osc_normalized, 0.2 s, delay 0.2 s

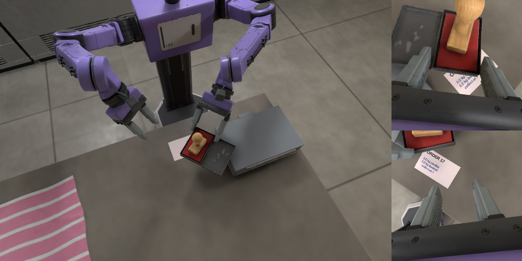R 627 -262 173, 38 33 -86, 66 -75 0, 48. L 672 -98 110, 52 -59 -62, -75 -66 0, 75. Camera 977 -235 768, -43 15 -89, 35 93 -2

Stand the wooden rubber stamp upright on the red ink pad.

[0.000, 0.000, 0.000, 0.000, 0.000, 0.000, -0.02, 0.017, 0.261, -0.003, -0.002, 0.009, 0.187, -0.39]
